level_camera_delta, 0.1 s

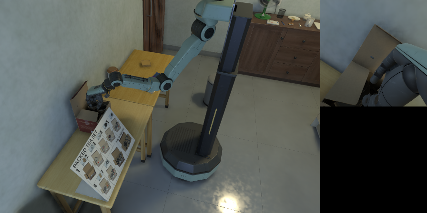R -382 963 1019, -14 99 -4, -97 -13 22, 16, tips 19 31 149, 20 81 150, 8 52 90, -13 48 79. Base. Camera 1881, 3 68 73, 100 -4 0

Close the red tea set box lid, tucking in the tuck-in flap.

R497463536509501521515t500489500i499511500m500500500r500500499 B500500500
